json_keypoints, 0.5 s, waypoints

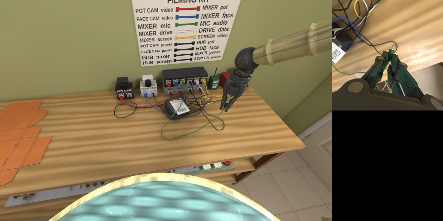R 603 -266 163, -6 4 -100, -51 -86 0, 11. Base. Head 3 48. Camera 129 3 640, 67 3 -75, 5 -100 0
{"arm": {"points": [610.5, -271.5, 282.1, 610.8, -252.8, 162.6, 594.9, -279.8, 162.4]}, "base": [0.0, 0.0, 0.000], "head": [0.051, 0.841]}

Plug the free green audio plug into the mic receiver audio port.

{"arm": {"points": [773.3, -335.9, 278.7, 766.1, -326.0, 158.9, 764.8, -346.0, 159.0]}}
